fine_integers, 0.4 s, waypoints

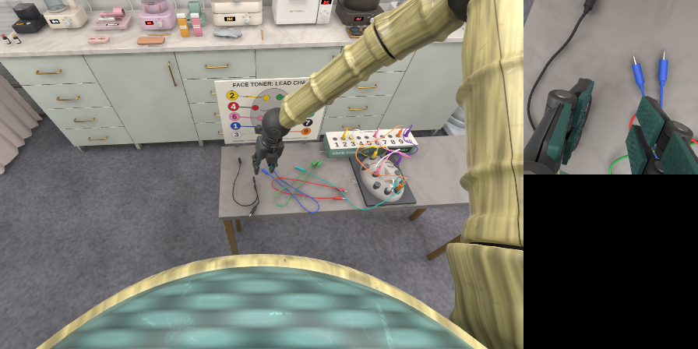R 691 -7 102, 11 16 -98, 23 -96 -13, 44. Base. Camera 125 -1 808, 60 0 -80, 0 -100 0
69068,-742,10230,-29687,-3341,-1895,4388,0,0,0

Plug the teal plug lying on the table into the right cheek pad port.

70812,-6712,10126,-26047,-7340,-4562,4388,-1,0,-2
